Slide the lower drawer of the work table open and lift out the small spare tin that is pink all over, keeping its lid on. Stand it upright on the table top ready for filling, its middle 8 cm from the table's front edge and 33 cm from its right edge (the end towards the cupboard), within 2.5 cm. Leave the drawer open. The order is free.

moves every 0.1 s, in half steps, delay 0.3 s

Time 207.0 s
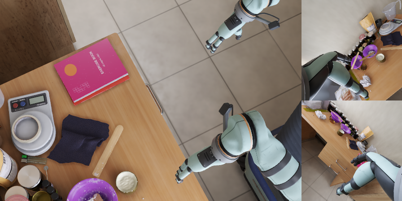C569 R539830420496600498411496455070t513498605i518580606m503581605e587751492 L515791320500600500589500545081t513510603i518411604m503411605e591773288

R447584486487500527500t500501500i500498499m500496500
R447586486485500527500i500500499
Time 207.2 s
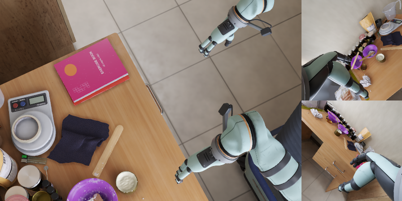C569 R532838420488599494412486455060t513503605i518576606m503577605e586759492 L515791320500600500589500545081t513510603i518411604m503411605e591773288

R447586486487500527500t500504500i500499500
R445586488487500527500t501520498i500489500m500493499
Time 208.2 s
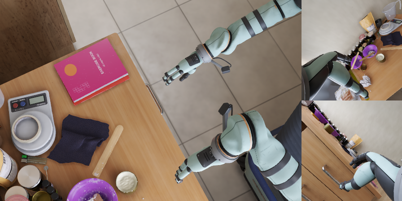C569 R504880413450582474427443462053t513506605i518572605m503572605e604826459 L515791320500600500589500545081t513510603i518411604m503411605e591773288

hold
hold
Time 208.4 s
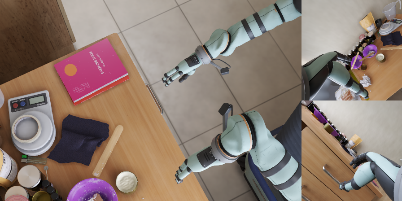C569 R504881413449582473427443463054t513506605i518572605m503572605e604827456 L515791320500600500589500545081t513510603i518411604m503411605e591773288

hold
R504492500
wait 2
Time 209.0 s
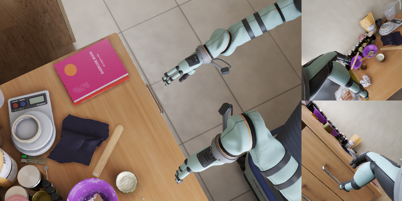C569 R504881413449582474427443463054t513506605i518572605m503572605e605827456 L515791320500600500589500545081t513510603i518411604m503411605e591773288

R502512498e498514498 L502514498e498522502
R502526500e496528504 L502528498e494542501
R502540500502500500500e495538506 L502540498e492554501
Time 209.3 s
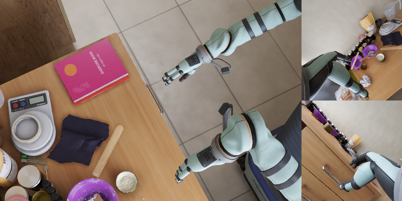C569 R504881413449582474427443463054t513506605i518572605m503572605e605827456 L515791320500600500589500545081t513510603i518411604m503411605e591773288

R502548500e496542498 L500548500e492560501
R502546500e496542496 L502546500e492558499
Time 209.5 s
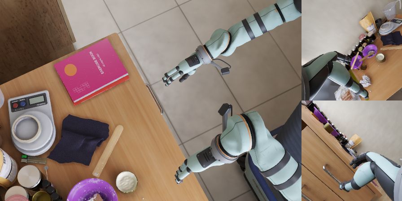C569 R504882413449582474427443463054t513506605i518572605m503572605e605828456 L515793320500600500589500545081t513510603i518411604m503411605e591775288

R502538500500500500500e498540502 L504538498500500500500e490552499
R504536498e498540502 L504538498e490552499
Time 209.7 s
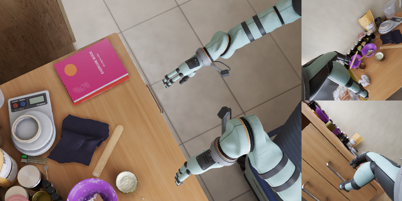C569 R504889413449582474427443463054t513506605i518572605m503572605e604835456 L514799320500600500589500545081t513510603i518411604m503411605e590785288

R504534498e498538504 L504536500e488550499
R502536500e496538502 L502536500e488550499
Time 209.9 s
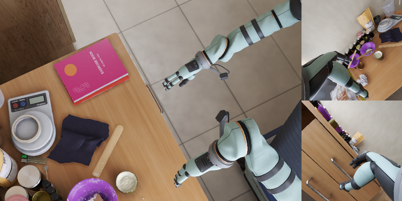C569 R504893413449582474427443463054t513506605i518572605m503572605e604837456 L514804320500600500589500545081t513510603i518411604m503411605e590788287

R502538500e496540500 L502536498e488550497
R500534498e498538502 L502534498e486548497
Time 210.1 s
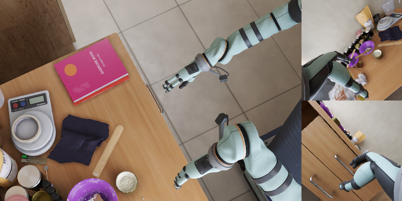C569 R504898413449582474427443462054t513506605i518572605m503572605e604842456 L514809320501600500589499545081t513510603i518411604m503411605e589794287

R500532500e498538504 L504534498e486550497
R502532500e498540504 L504534500e486550497
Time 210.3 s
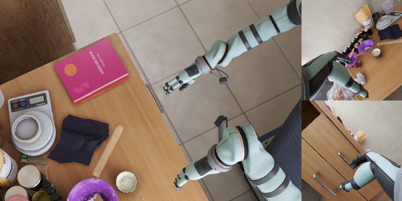C569 R504903413449582475427443462054t513506605i518572605m503572605e604846456 L514813320501600500589499545081t513510603i518411604m503411605e588800287

R502532498e498540502 L504532500e484548496
R500526498e497538506 L504524500e483542494
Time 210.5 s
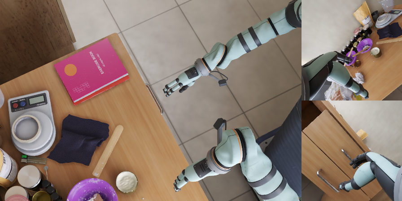C569 R504907413449582474427443462054t513506605i518572605m503572605e603850457 L514818320501600500589500545081t513510603i518411604m503411605e586805286

R500512498e497528508 L506510501e483526492
R500500498498500502500e497512506 L506498501e490508495
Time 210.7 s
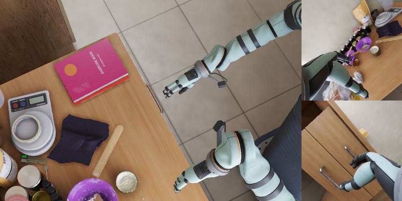C569 R504911413449582475427443462054t513506605i518572605m503572605e603854457 L514822320501600500589500545081t513510603i518411604m503411605e585811286

Le498496498
hold
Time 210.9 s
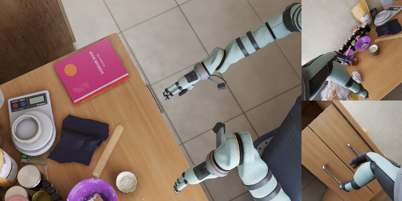C569 R504915413449582475427443462054t513506605i518572605m503572605e603860458 L514826320501600500589499545081t513510603i518411604m503411605e582817284

hold
hold
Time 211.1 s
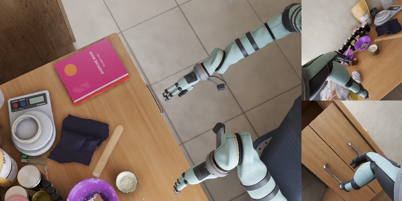C569 R504915413449582474427443463054t513506605i518572605m503572605e603860459 L514825320500600500589500545081t513510603i518411604m503411605e581817284

R486514495t500501499i500497500m500497500
R471530487t500503499i500495500m500495500
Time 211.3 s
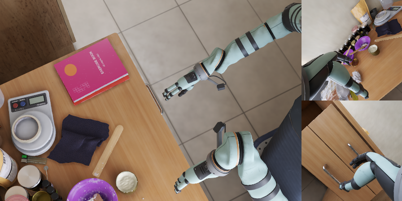C569 R504915413449582474427442463054t513506605i518572605m503572605e603860459 L515825320500600500589500545081t513510603i518411604m503411605e582817284

R458546480t500504500i500495500m500495500
R450558477t500505500i500495500m500495500
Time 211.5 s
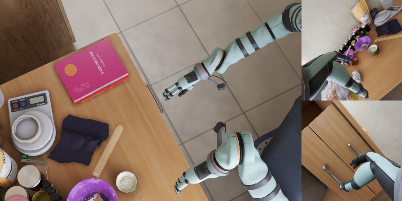C569 R504915413449582474427442463054t513506605i518572605m503572605e602861458 L515825320500600500589500545081t513510603i518411604m503411605e582817284

R452558477502500500500t500505500i500495500m500495500
R462552480t500504500i500495500m500495500
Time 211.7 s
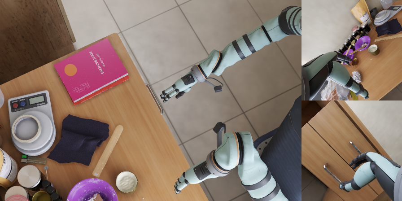C569 R499920411449582474427442463048t513508604i518569605m503569605e596864453 L515825320501600500589500545081t513510603i518411604m503411605e582817284

R473540485t500504500i500495500m500495500
R481530488t500504500i500495500m500495500
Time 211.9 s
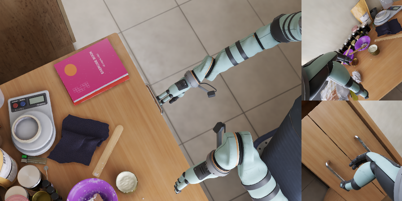C569 R493927408449582473427442463043t513511604i518566605m503566605e589866446 L515825320501600500589500545081t513510603i518411604m503411605e582817284

R490514495t500504500i500495500m500495500
Rt500504500i500495500m500495500
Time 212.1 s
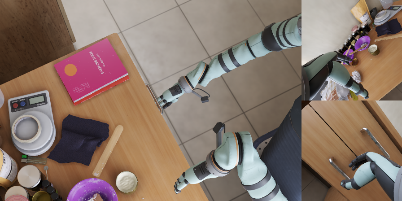C569 R490932407448582474428442463038t513513604i518563605m504563605e586867443 L514825320501600500589500545081t513510603i518411604m503411605e582817284

Rt500504500i500495500m500495500
Rt500504500i500495500m500495500
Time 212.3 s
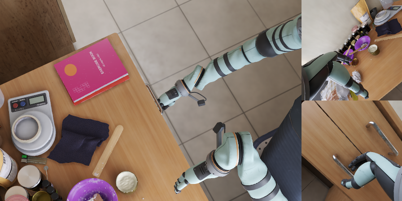C569 R487936406448582474428442463033t513515604i518560605m504560605e581867439 L515825320501600500589500545081t513510603i518411604m503411605e582817284

Rt500504500i500494500m500495500
Rt500505500i500494500m500495500
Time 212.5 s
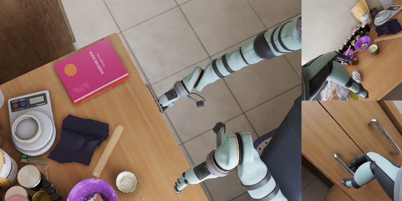C569 R487936405449582474427442463026t513518604i518556605m504556605e580867438 L515825320501600500589500545081t513510603i518411604m503411605e582817284

Rt500505500i500494500m500495500
R502496498t500505500i500494500m500495500
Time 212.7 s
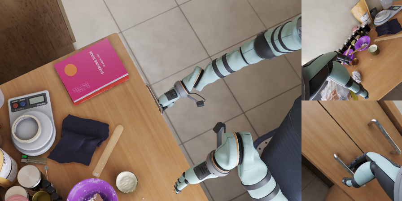C569 R487936406449582474427442463022t513519604i518554605m504554605e581867438 L515825320501600500589500545081t513510603i518411604m503411605e582817284

Rt500505500i500494500m500495500
R504496500t499505500i500498500m500495500
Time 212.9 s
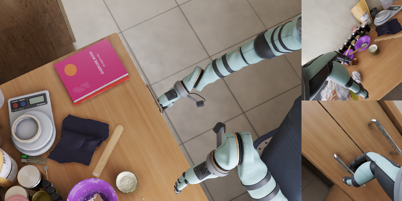C569 R487936405449582474427443463016t513522604i518550606m504551605e581867438 L515825320501600500589499545081t513510603i518411604m503411605e582817284

R519498508t499505500i500499499m500495500
R538498518t500505500m500499500
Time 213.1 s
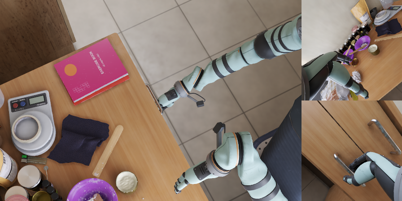C569 R487936405449582474427443463010t513525605i518548606m504548605e581867438 L515825320501600500589499545081t513510603i518411604m503411605e582817284

R561498530t500505500m500498498
R578496540t500505500
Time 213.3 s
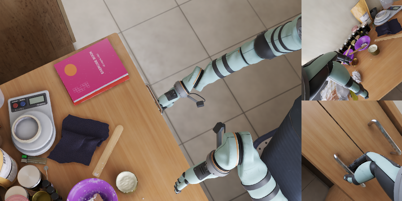C569 R487936405449582474427442463006t513528605i518548607m503546606e582867439 L514825320501600500589499545081t513510603i518411604m503411605e582817284

R588496543i499494498m500494497
R590496546t501507497i499489496m500492496
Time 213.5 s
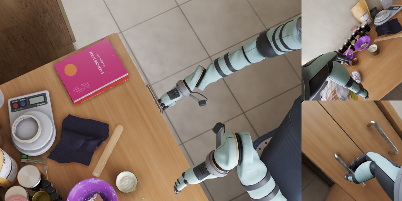C569 R490936407449582474427443463006t513531605i518550607m503548608e584867440 L514825320501600500589499545081t513510603i518411604m503411605e582817284

R590496546t502516492i499482493m501488495
R590496546t504526485i498477489m501486493
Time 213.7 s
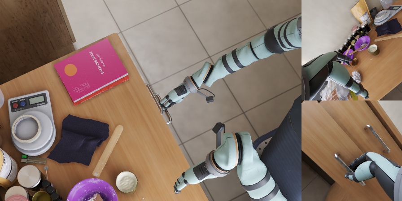C569 R500936412449582474427443463003t513534605i518551607m503549607e596867446 L514825320501600500589499545081t513510603i518411604m503411605e582817284

R590496546t504527484i497478489m501487493
R590494546
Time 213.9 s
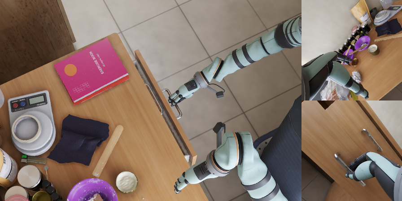C569 R510936417449582474427443463000t513536604i518549606m503547606e604865450 L515825320501600500589499545081t513510603i518411604m503411605e582817284

R590492546m503491495
R590492546
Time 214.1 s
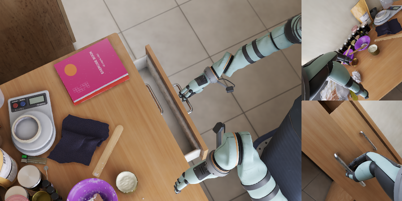C569 R517937420449582474427443463000t513537603i520546605m503544606e608864451 L514825320501600500589499545081t513510603i518411604m503411605e582817284

R590490548i498480490
R590490546e553472512
